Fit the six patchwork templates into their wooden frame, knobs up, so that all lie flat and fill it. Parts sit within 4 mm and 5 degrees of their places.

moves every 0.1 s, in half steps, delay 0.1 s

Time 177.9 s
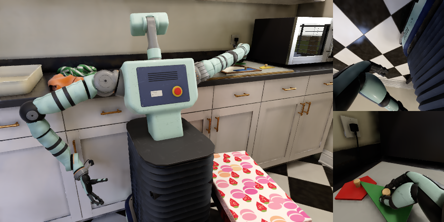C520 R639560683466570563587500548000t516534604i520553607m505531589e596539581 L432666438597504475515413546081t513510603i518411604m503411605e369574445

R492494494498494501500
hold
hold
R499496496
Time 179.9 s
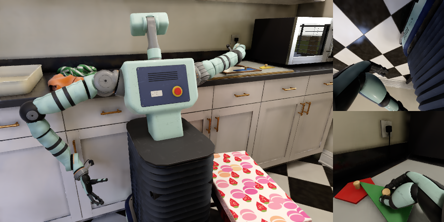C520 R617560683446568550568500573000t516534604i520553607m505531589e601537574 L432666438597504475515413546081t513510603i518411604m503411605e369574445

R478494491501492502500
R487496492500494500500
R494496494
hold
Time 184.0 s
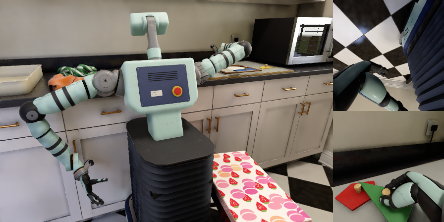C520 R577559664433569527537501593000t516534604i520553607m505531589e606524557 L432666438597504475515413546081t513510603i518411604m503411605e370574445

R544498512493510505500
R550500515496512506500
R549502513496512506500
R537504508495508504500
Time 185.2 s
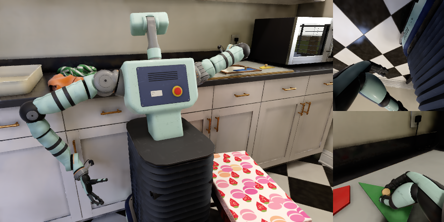C520 R591562669432567530547508588000t516534604i520553607m505531589e606527561 L432666438597504475515413546081t513510603i518411604m503411605e370574445

hold
Rt503492501i501507501
Rt506489500i500508500
Rt509490499i499506500
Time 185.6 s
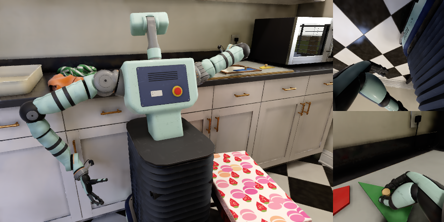C520 R591562669432567530547508588000t518531605i520556608m505531589e606527561 L432666438597504475515413546081t513510603i518411604m503411605e370574445

Rt501488500i499507500
Rt497494500i501506500
Rt495498501i500505500
Ri500503499
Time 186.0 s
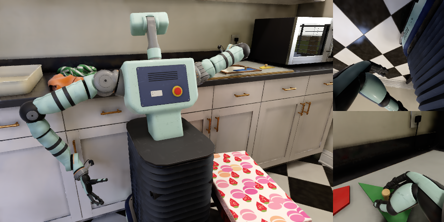C520 R591562669432567530547508588015t520520604i520564607m505531589e606527561 L432666438597504475515413546081t513510603i518411604m503411605e370574445

Rt498501500i499502499
Ri499502499
Ri499502499
Rt499500500i499501499
hold
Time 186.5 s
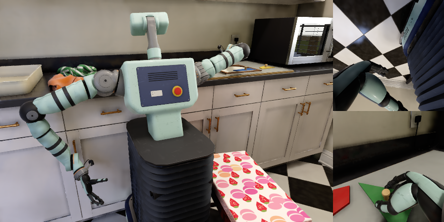C520 R591562669432567530547508588015t518521605i519567606m505531589e606527561 L432666438597504475515413546081t513510603i518411604m503411605e370574445

hold
R504494494
R510490492i499501500
R513480489
R513470489
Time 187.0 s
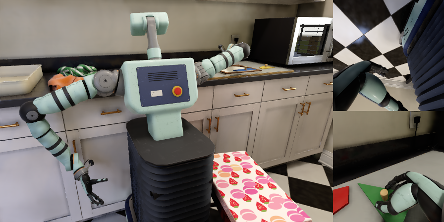C520 R593561668432567530547508588016t517521605i518567606m505531589e606527560 L432666438597504475515413546081t513510603i518411604m503411605e370574445

R514462491500502500500
R516460492500506500500
R534466488500514500500
R555474483500524500500
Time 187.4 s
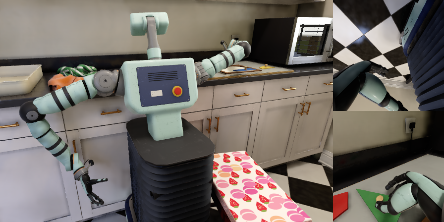C520 R597554666433567532550509586016t517521605i517568606m505531589e606525559 L432666438597504475515413546081t513510603i518411604m503411605e370574445

R581486476502534499500
R600492470502542499500
R607496467502546499500
R612498468502548499500
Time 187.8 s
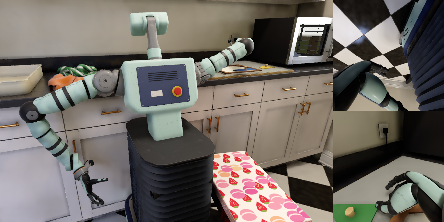C520 R616551662445567550572508569016t517521605i517568606m505531589e606520552 L432666438597504475515413546081t513510603i518411604m503411605e370574445

R613498467500550500500
R613496467500550500500
R614498469501550497500
R614498469501550497500
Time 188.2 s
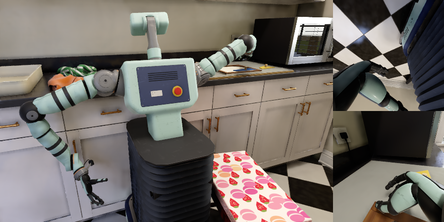C520 R642551655467566567592508538016t517521605i517568606m505531589e605516549 L432666438597504475515413546081t513510603i518411604m503411605e369574445

R614498469499550498500
R610498470499548498500
R599498474501544497500
R585500477501538497500
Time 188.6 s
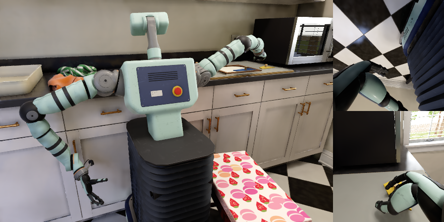C520 R667551649493566575600507503016t517521605i517568606m505531589e604517555 L432666438597504475515413546081t513510603i518411604m503411605e369574445

R562516483499528498500
R540532488499520498500
R520536491
R505530496
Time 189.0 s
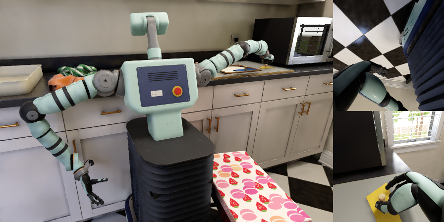C520 R680556647507566575599507485016t517521605i517568606m505531589e605525561 L432666438597504475515413546081t513510603i518411604m503411605e369574445

R501516496
hold
hold
hold
R501504508501500502500
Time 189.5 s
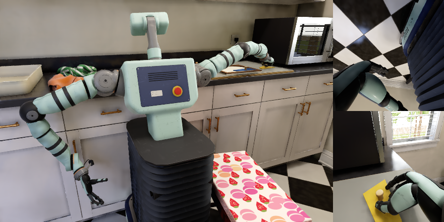C520 R680560646508566575599506484016t517521605i517568606m505531589e605526561 L432666438597504475515413546081t513510603i518411604m503411605e369574445

R502512518
R502510518
R502502512
R501498504
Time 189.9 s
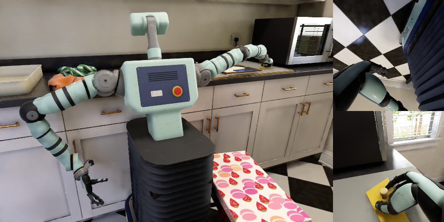C520 R680562650507566574599507484016t517521605i517568606m505531589e606532564 L432666438597504475515413546081t513510603i518411604m503411605e369574445

Ri501499499
hold
hold
R499496498i500501500
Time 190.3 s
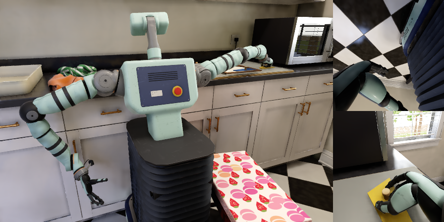C520 R681562651507566575599507484015t517521605i518567605m505531589e606534565 L432666438597504475515413546081t513510603i518411604m503411605e369574445

Ri499501501
hold
Rt500504500
Rt500512500i500496500
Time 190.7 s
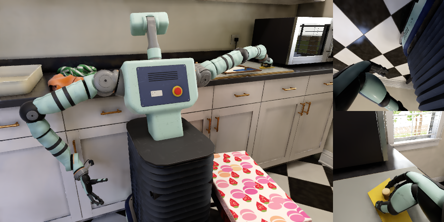C520 R681562651507566575599507484015t517521605i518567605m505531589e606534565 L432666438597504475515413546081t513510603i518411604m503411605e370574445

Rt500512500i501494501
hold
Ri501496501
Ri501497500
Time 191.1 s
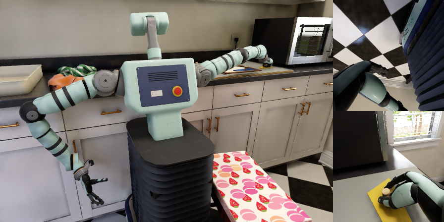C520 R681562651507566575599507484001t517533605i519562606m505531589e606534565 L432666438597504475515413546081t513510603i518411604m503411605e369574445

Ri501497500
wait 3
Ri498494499
Ri499492500
Ri499492500
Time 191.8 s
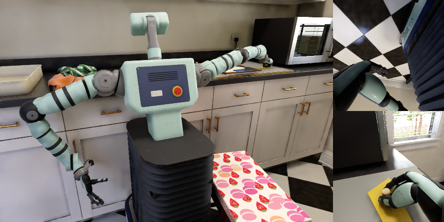C520 R681562651507566575599507484000t517533605i519556606m505531589e606534565 L432666438597504475515413546081t513510603i518411604m503411605e369574445

Ri499492499
Rt500502499i499490498
Rt500504498i499490497
Rt500506497
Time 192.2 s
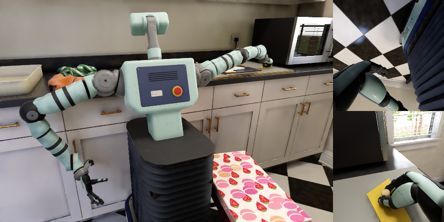C520 R681562651507566575599507484000t517531605i518550606m505531589e606534565 L432666438597504475515413546081t513510603i518411604m503411605e369574445

Rt500509496
Rt500511495
Rt500513495i499494498
hold
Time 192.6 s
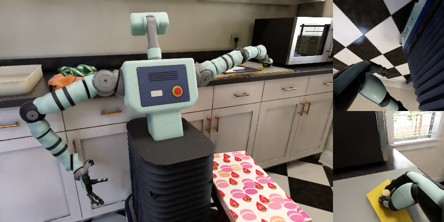C520 R681562651507566575599507484000t517532604i518549606m505531589e606534565 L432666438597504475515413546081t513510603i518411604m503411605e369574445

hold
R499492496t501503501
R499486496t501505501
R496476495t501506500
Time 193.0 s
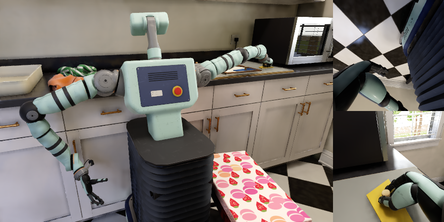C520 R681562651507566575599507484000t517531605i518549606m505531589e606534565 L432666438597504475515413546081t513510603i518411604m503411605e369574445

R490466495502502499500t501510498
R476462491502506499500t501512496
R460464488500508500500t500514494
R448472484501510502500e485438469
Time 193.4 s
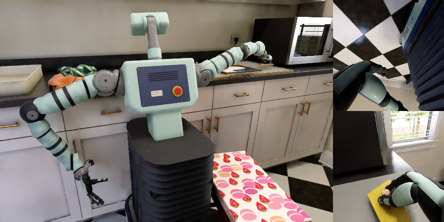C520 R677555650510566575598507481000t518533606i518550606m505532589e605528563 L432666438597504475515413546081t513510603i518411604m503411605e369574445

R441484482501510502500e481440471
R437492484498510501500t499500499e476444479
R437494484498512501500e473450484
R437496484501512502500t498501499
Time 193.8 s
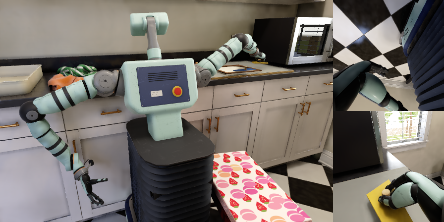C520 R664553647516566574596507473000t517532605i518550606m505531589e600514557 L432666438597504475515413546081t513510603i518411604m503411605e369574445

R437498484501512502500t498505498m500501501
R437498484498512501500t499508498i500495498
R438496486498512501500t499511497
R438496486499512503500
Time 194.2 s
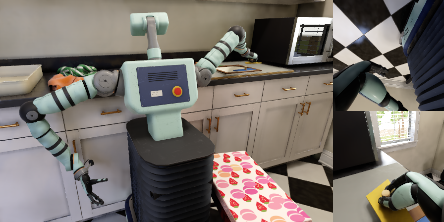C520 R651553644523565572593507464000t516531605i518548606m505531589e593504554 L432666438597504475515413546081t513510603i518411604m503411605e369574445

R438498486499512503500e489486491
R438498486498512501500e502496489
R438496486500512500500e505498490
R438496486501512502500t501502500e504502494
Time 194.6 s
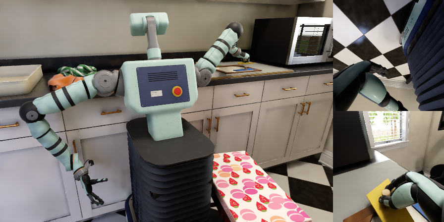C520 R637553641530566569589506455000t516533604i518550606m505532589e590500552 L432666438597504475515413546081t513510603i518411604m503411605e369574445

R438498486499510503500t501503500e506506498
R440500487498510501500t502504499e510510503
R445504487500512500500t502507498e513514508
R456508490501510502500t501509496e513516512
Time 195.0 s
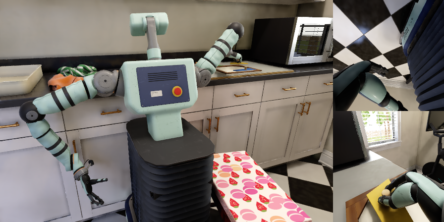C520 R624553637536566566585506448000t517532605i518549606m505531589e591500551 L432666438597504475515413546081t513510603i518411604m503411605e369574445

R470510493499506503500t501510495e506512513
R482512496
R490508497500502500500
R497502497t499501501
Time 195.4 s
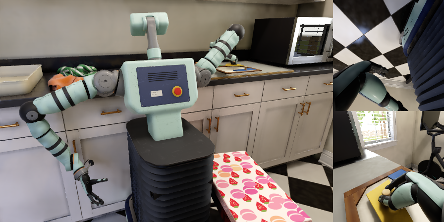C520 R618556636538566564583507444000t518533604i518549606m505531589e592502553 L432666438597504475515413546081t513510603i518411604m503411605e369575445

Rt497501501
Rt497503501
Rt497506499
Rt498508498
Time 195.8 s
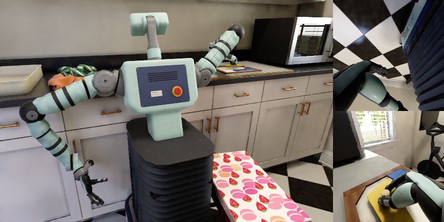C520 R617556636539566564582507444000t516531606i518549606m505531589e592503553 L432666438597504475515413546081t513510603i518411604m503411605e369574445

Rt499510496
hold
R501498497
hold
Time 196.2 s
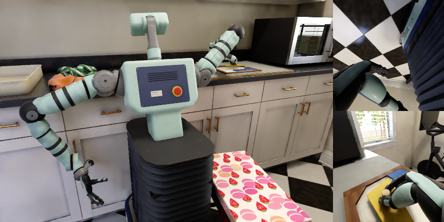C520 R617556636539566564582507444000t516533605i518549606m505532590e592503553 L432666438597504475515413546081t513510603i518411604m503411605e369574445

hold
R502506499501502502500
R502514499503504503500
R502514499503504503500
R501512497503504503500
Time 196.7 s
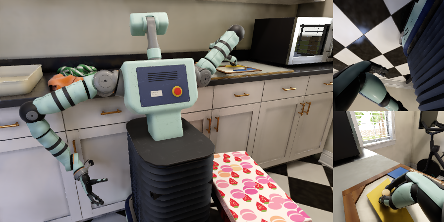C520 R618558636539566564581508442000t516533605i518549606m505532590e593504554 L432666438597504475515413546081t513510603i518411604m503411605e369574445

R501506497
hold
R499498498
hold
hold
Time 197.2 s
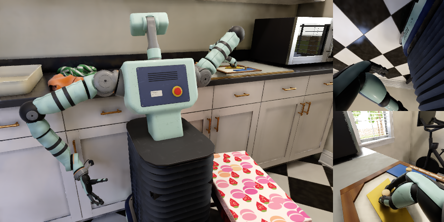C520 R618560637539565565580510441000t516533605i518549606m505532590e593505555 L432666438597504475515413546081t513510603i518411604m503411605e369574445

hold
Rt505489500i500506500
Rt509491499i499506500
Rt511491498i499506499
Rt502489499i500508500
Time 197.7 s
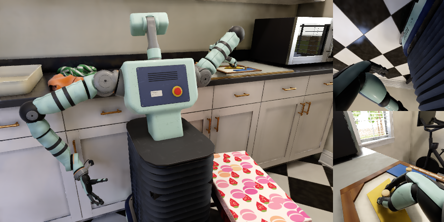C520 R618560637539566565580510441003t520527605i518553606m505532590e593505555 L432666438597504475515413546081t513510603i518411604m503411605e369574445

Rt496494501i501508501
Rt493498501i501506501
R501498497t495501501i501506501
Ri501506500
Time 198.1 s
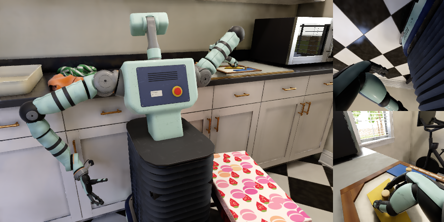C520 R618560637539565565580510441015t521519604i518561606m505532590e593505555 L432666438597504475515413546081t513510603i518411604m503411605e369574445

hold
Ri499502499
Ri499498499
Ri498494499
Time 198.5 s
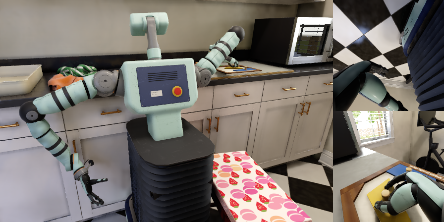C520 R618560637539565565580510441016t518520605i519566606m505532590e593505555 L432666438597504475515413546081t513510603i518411604m503411605e369574445

Ri498491500
R498494494
R495488491i500494501
R494478489i501500501
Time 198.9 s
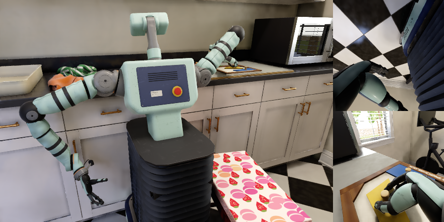C520 R617560636539566565580510441012t518520605i517558606m505532590e593504554 L432666438597504475515413546081t513510603i518411604m503411605e369574445

R494468489t499500500i501504500
R497460492498498501500i500505499
R501456496496492501500t499500500i500504499e505496483
R503464497492482503500i500503500e518504473
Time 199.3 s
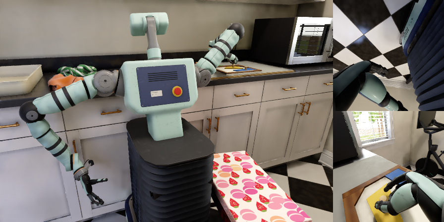C520 R616553635538566565581510442014t518520605i518561606m505532590e592501551 L432666438597504475515413546081t513510603i518411604m503411605e369574445

R506474498487468506500i500502500e520504466
R508482499481454507500e526512459
R506488500476444504500e526516459
R506494500473440503500e520512466
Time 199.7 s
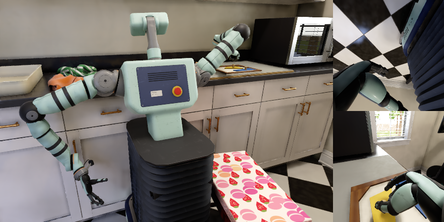C520 R616548635516575564594508467015t517520605i518563605m505532590e596502543 L432666438597504475515413546081t513510603i518411604m503411605e369574445

R506494500470438500500
R505494502471436495500
R505494502472436493500
R505496502473436490500
